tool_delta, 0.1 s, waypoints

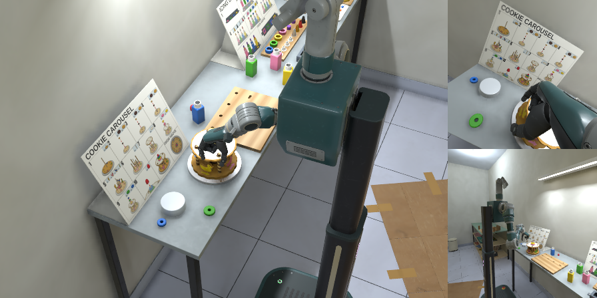R -69 1375 1288, -9 98 -18, -90 0 45, 35, tips 15 13 125, 15 81 125, 6 43 74, -10 40 66, -21 39 60. Base. Camera 1530, -2 72 70, 100 2 0

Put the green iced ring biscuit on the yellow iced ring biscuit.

R522488513500500500501t500499500i500501500m499500500r500500500l500500501 B499501500
